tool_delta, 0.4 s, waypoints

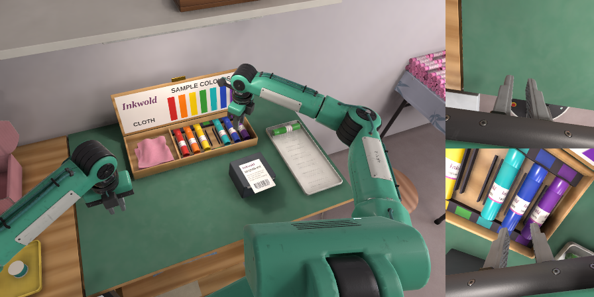R 93 828 782, 0 100 0, 49 0 87, 30. L -251 751 390, 0 100 -1, 93 0 37, 18. Camera 913, 3 78 62, 100 -4 0

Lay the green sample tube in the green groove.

R410580500500499443500 L500500500
